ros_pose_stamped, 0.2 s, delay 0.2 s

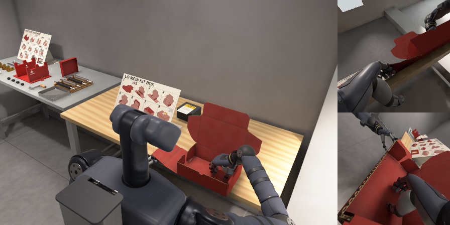R 565 -70 818, 18 0 -98, 9 100 2, 39, tips 16 21 124, 21 75 125, 4 74 125, -12 75 121, -27 77 110. L 481 244 768, 87 -35 -35, -33 13 -93, 66, tips 15 -6 124, 21 -88 125, 4 -87 125, -13 -88 122, -27 -89 109. Base. Camera -378 -363 1696, 74 46 -50, 54 -84 2
right_pose: {position: {x: 0.5652, y: -0.0701, z: 0.8182}, orientation: {x: 0.044, y: 0.995, z: 0.005, w: 0.090}}
right_gripper: {position: 0.0388}
right_thumb: {thumb_x: 0.0155, thumb_y: 0.0208, thumb_z: 0.1240}
right_index: {index_x: 0.0212, index_y: 0.0749, index_z: 0.1250}
right_middle: {middle_x: 0.0042, middle_y: 0.0742, middle_z: 0.1253}
right_ring: {ring_x: -0.0121, ring_y: 0.0750, ring_z: 0.1211}
right_little: {little_x: -0.0275, little_y: 0.0771, little_z: 0.1096}
left_pose: {position: {x: 0.4809, y: 0.2436, z: 0.7678}, orientation: {x: -0.460, y: 0.683, z: -0.471, w: 0.317}}
left_gripper: {position: 0.0662}
left_thumb: {thumb_x: 0.0152, thumb_y: -0.0060, thumb_z: 0.1244}
left_index: {index_x: 0.0215, index_y: -0.0875, index_z: 0.1253}
left_middle: {middle_x: 0.0042, middle_y: -0.0869, middle_z: 0.1252}
left_ring: {ring_x: -0.0125, ring_y: -0.0880, ring_z: 0.1218}
left_little: {little_x: -0.0272, little_y: -0.0885, little_z: 0.1094}
base: {forward: 0.0000, left: 0.0000, turn_left: 0.000}

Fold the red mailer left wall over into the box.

right_pose: {position: {x: 0.5658, y: -0.0733, z: 0.8074}, orientation: {x: 0.044, y: 0.995, z: -0.005, w: 0.086}}
right_gripper: {position: 0.0397}
right_thumb: {thumb_x: 0.0145, thumb_y: 0.0188, thumb_z: 0.1248}
right_index: {index_x: 0.0218, index_y: 0.0710, index_z: 0.1246}
right_middle: {middle_x: 0.0043, middle_y: 0.0744, middle_z: 0.1253}
right_ring: {ring_x: -0.0121, ring_y: 0.0750, ring_z: 0.1210}
right_little: {little_x: -0.0274, little_y: 0.0773, little_z: 0.1095}
left_pose: {position: {x: 0.4868, y: 0.2429, z: 0.8261}, orientation: {x: -0.411, y: 0.754, z: -0.449, w: 0.248}}
left_gripper: {position: 0.0669}
left_thumb: {thumb_x: 0.0151, thumb_y: -0.0054, thumb_z: 0.1244}
left_index: {index_x: 0.0215, index_y: -0.0877, index_z: 0.1253}
left_middle: {middle_x: 0.0041, middle_y: -0.0871, middle_z: 0.1250}
left_ring: {ring_x: -0.0125, ring_y: -0.0883, ring_z: 0.1211}
left_little: {little_x: -0.0276, little_y: -0.0903, little_z: 0.1092}
base: {forward: 0.0001, left: 0.0000, turn_left: 0.000}
